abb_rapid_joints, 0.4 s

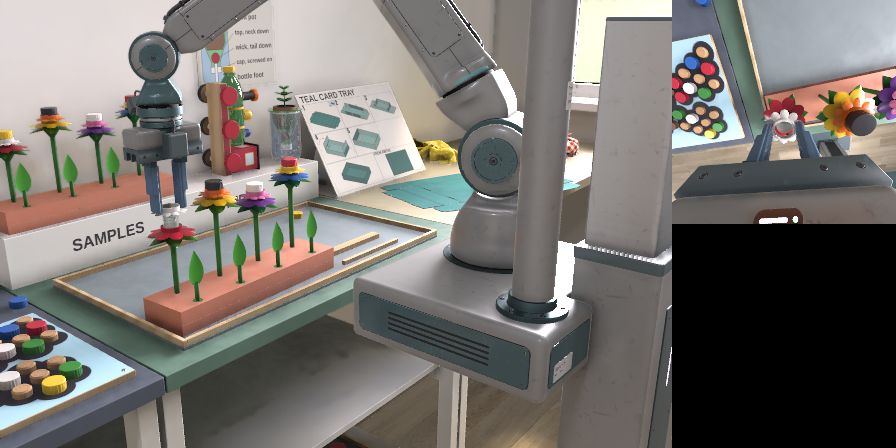R joints -17 30 29 99 -17 56 56, 459 323 981, 0 0 -100, -5 -100 0, 33. Torso joints 509. Base. Camera -442 908 1267, 65 -70 -30, -74 -68 -1
MoveAbsJ [-17.4,30.0,29.1,98.6,-17.0,55.8,55.7], vmax, fine, tool0;
g_MoveTo 32.7;
Set_torso [508.8];
Set_base [0.0,0.0,0.0];

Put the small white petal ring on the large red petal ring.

MoveAbsJ [-16.9,31.1,30.0,98.8,-18.3,55.8,56.7], vmax, fine, tool0;
g_MoveTo 30.9;
Set_base [-0.2,0.0,0.0];
